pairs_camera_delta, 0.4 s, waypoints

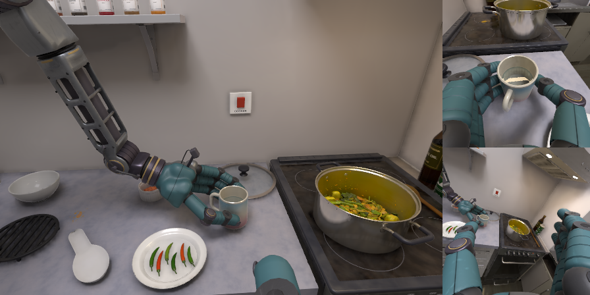R 145 65 151, 18 -37 91, 89 -33 -31, 202, tips 0 -119 232, 37 116 235, 0 116 235, -37 116 235. L 32 176 768, 89 43 16, -5 44 -90, 79, tips 0 57 231, 37 -44 235, 0 -50 234, -37 -48 234. Camera 527, -2 -90 -44

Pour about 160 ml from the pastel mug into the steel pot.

R: position x=+0 y=+0 z=+0 rotation rx=+0.1 ry=+0.0 rz=+0.0 | L: position x=+5 y=-39 z=-20 rotation rx=-0.3 ry=+0.4 rz=-0.3 grip=-15 thumb thumb_x=+0 thumb_y=-22 thumb_z=-4 index index_x=+0 index_y=+12 index_z=-3 middle middle_x=+0 middle_y=+12 middle_z=-2 ring ring_x=+0 ring_y=+13 ring_z=-2
